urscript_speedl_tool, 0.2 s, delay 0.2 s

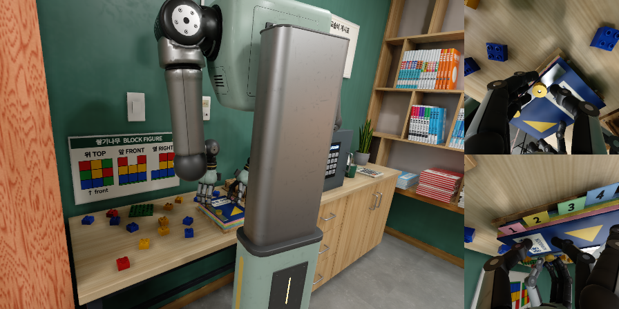R 30 477 1002, -48 84 -24, 40 -3 -92, 31, tips 0 -25 145, 23 103 129, 0 24 147, -23 103 129. L -77 467 948, -1 100 -5, 25 6 97, 35, tips 0 23 144, 23 -14 144, 0 -29 146, -23 -24 146. Base. Camera 534, 2 26 97, 100 -7 0

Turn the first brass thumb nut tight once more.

speedl(in_tool([0.001, 0.001, -0.001, 0.00, 0.00, 0.00]), a=5) # right
rq_move(192) # right
set_thumb([0.000, 0.000, 0.000]) # right
set_index([0.000, 0.000, 0.000]) # right
set_middle([0.000, 0.000, 0.000]) # right
set_ring([0.000, 0.000, 0.000]) # right
speedl(in_tool([-0.121, -0.140, -0.015, 0.02, -0.10, -1.74]), a=5) # left
rq_move(177) # left
set_thumb([0.000, 0.000, 0.000]) # left
set_index([0.000, 0.000, 0.000]) # left
set_middle([0.000, 0.016, 0.000]) # left
set_ring([0.000, 0.000, 0.000]) # left
set_base([0.000, 0.000, 0.00])
